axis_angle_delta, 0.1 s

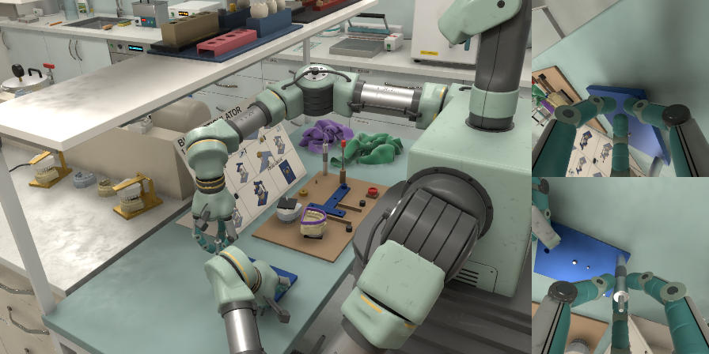R 518 97 112, 0 0 -100, 99 -11 0, 14, tips 0 -15 147, 13 8 148, -12 7 147. L 385 95 34, 11 -66 -74, -11 73 -67, 11, tips 0 13 146, 12 -7 146, -12 -6 147. Base. Camera -81 758 763, 50 -72 -48, -84 -54 -6

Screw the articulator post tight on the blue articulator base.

right position: 0.0 0.0 -0.1; rotation: -0.57 0.82 -0.05 0.1; gripper: 0.0; thumb: 0.0 1.1 -0.6; index: -1.7 -1.0 -1.1; middle: 1.5 -0.8 -1.0
left position: 0.0 0.1 -0.5; rotation: 0.49 0.86 0.10 0.4; gripper: 2.2; thumb: 0.0 1.6 0.6; index: 0.0 0.0 0.0; middle: 0.0 0.0 0.0
base: 0.0 0.0 0.0
